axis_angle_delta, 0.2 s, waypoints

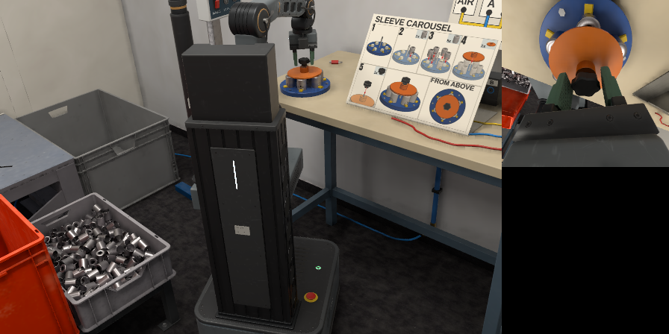R 374 -81 953, 0 0 -100, 24 -97 0, 46. Base. Camera -1342 -443 1543, 82 29 -50, 28 -96 -9

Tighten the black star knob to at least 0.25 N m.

position: 0.0 0.0 -0.1; rotation: 0.00 0.00 1.00 49.1
base: 0.0 0.0 0.0
